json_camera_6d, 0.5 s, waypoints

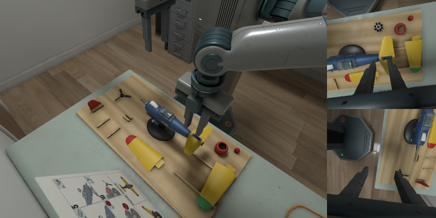R -24 -234 665, -2 61 79, -67 58 -46, 70. L 88 55 553, -3 62 78, 74 54 -40, 30. Base. Camera 1427, 2 -62 -79
{"right": {"position": [-0.024, -0.234, 0.665], "rotation": [0.741, 0.540, -0.399, -0.671, 0.578, -0.464], "gripper": 0.070}, "left": {"position": [0.088, 0.055, 0.553], "rotation": [0.671, -0.568, 0.477, 0.741, 0.540, -0.400], "gripper": 0.030}, "base": [0.000, 0.000, 0.000]}

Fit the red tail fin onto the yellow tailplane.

{"right": {"position": [-0.026, -0.234, 0.665], "rotation": [0.741, 0.539, -0.401, -0.671, 0.577, -0.465], "gripper": 0.070}, "left": {"position": [-0.101, -0.010, 0.627], "rotation": [0.671, -0.575, 0.468, 0.741, 0.539, -0.401], "gripper": 0.030}, "base": [0.000, 0.000, 0.000]}
